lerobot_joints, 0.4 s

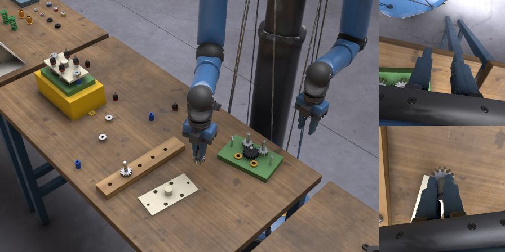R joints -12 10 99 0 -109 17, 481 -133 110, 0 0 -100, 10 100 0, 11. L joints -15 -28 134 0 -106 -10, 252 170 107, 0 0 -100, 43 90 0, 30. Torso joints 804. Base. Camera 1497 181 1215, -69 -24 -68, -32 95 0
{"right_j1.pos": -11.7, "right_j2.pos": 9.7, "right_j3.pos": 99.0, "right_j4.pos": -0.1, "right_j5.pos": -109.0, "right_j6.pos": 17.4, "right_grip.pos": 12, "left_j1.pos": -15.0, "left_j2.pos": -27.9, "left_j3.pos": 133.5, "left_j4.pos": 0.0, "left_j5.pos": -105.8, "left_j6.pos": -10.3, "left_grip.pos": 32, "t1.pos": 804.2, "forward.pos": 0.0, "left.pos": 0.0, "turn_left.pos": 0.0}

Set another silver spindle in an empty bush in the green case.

{"right_j1.pos": -25.2, "right_j2.pos": 8.0, "right_j3.pos": 101.3, "right_j4.pos": 0.3, "right_j5.pos": -109.2, "right_j6.pos": 32.7, "right_grip.pos": 0, "left_j1.pos": -14.9, "left_j2.pos": -27.9, "left_j3.pos": 133.5, "left_j4.pos": 0.0, "left_j5.pos": -105.8, "left_j6.pos": -10.3, "left_grip.pos": 32, "t1.pos": 804.2, "forward.pos": 0.1, "left.pos": 0.1, "turn_left.pos": 0.0}
